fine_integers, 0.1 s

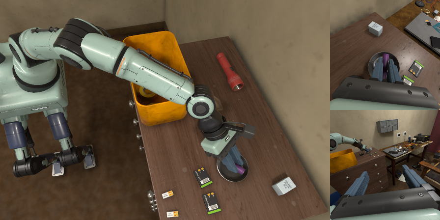R 299 -49 214, 49 84 -23, 87 -49 6, 94. L 424 689 44, 58 39 -72, 56 -83 0, 17. Camera 524 446 627, -47 15 -87, 25 97 3
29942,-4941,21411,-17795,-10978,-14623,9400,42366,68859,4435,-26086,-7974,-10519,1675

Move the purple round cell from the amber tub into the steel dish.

29939,-4956,21415,-17792,-10977,-14625,9400,42510,68978,3438,-26073,-7976,-10532,0
